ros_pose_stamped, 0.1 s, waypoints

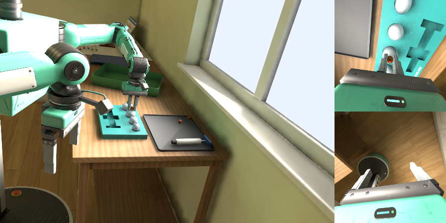R 422 -396 241, 0 0 -100, 0 -100 0, 110. L 448 283 69, -1 0 -100, -90 -44 0, 16. Base. Camera 653 -928 633, -3 91 -41, 98 11 18
right_pose: {position: {x: 0.4221, y: -0.3963, z: 0.2409}, orientation: {x: -1.000, y: 0.000, z: 0.002, w: 0.001}}
right_gripper: {position: 0.1100}
left_pose: {position: {x: 0.4479, y: 0.2833, z: 0.0690}, orientation: {x: -0.848, y: 0.530, z: 0.004, w: 0.000}}
left_gripper: {position: 0.0158}
base: {forward: 0.0000, left: 0.0000, turn_left: 0.000}

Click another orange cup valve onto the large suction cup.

right_pose: {position: {x: 0.4214, y: -0.3958, z: 0.2421}, orientation: {x: -1.000, y: 0.000, z: 0.001, w: 0.001}}
left_pose: {position: {x: 0.4479, y: 0.2833, z: 0.0690}, orientation: {x: -0.847, y: 0.531, z: 0.006, w: 0.002}}
left_gripper: {position: 0.0258}
